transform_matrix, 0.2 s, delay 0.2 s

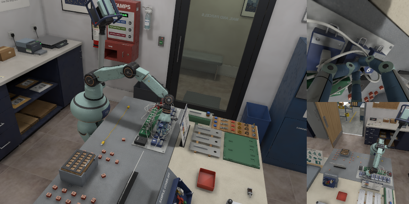R 633 -193 943, -2 -41 -91, -4 -91 41, 4, tips 0 -4 141, 12 2 146, -13 3 145. Base. Camera 877 -1496 2023, -21 82 -53, 95 29 8
matrix: 0.999 -0.040 -0.020 0.633 -0.044 -0.910 -0.413 -0.193 -0.002 0.414 -0.910 0.943; gripper: 0.004; thumb: 0.000 -0.004 0.141; index: 0.012 0.002 0.146; middle: -0.013 0.003 0.145
base: 0.000 0.000 0.000

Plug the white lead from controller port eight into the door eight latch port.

matrix: 0.999 -0.038 -0.014 0.633 -0.041 -0.955 -0.293 -0.194 -0.002 0.293 -0.956 0.938; gripper: 0.011; thumb: 0.000 0.005 0.136; index: -0.015 -0.008 0.128; middle: 0.014 -0.008 0.128
